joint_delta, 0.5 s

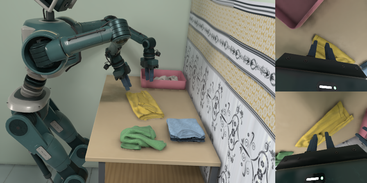R joints 111 -2 -117 107 -104 63 -46, 405 70 96, 42 6 -91, 30 93 20, 26. L joints 99 41 -110 88 95 -72 -101, 532 218 93, 8 -3 -100, 54 -84 7, 26. Torso joints 340. Base. Camera 336 -1390 646, 8 93 -37, 100 -6 6

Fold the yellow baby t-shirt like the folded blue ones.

R467387486369508485311500 L481518495535477526459500 B500500500
